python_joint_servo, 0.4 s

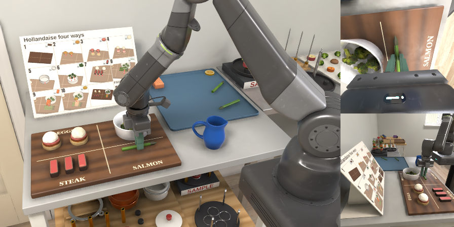R joints -52 53 89 0 38 142, 416 350 34, 0 0 -100, -100 0 0, 12. Torso joints 517. Base. Camera -384 551 696, 78 -30 -55, -34 -94 3
arm.servo_j([-0.907, 0.931, 1.558, 0.001, 0.657, 2.482])
arm.gripper.move(0.012)
torso.move(0.517)
base.move(0.000, 0.000, 0.000)

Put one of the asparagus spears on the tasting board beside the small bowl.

arm.servo_j([-0.905, 0.930, 1.560, 0.001, 0.657, 2.478])
arm.gripper.move(0.017)
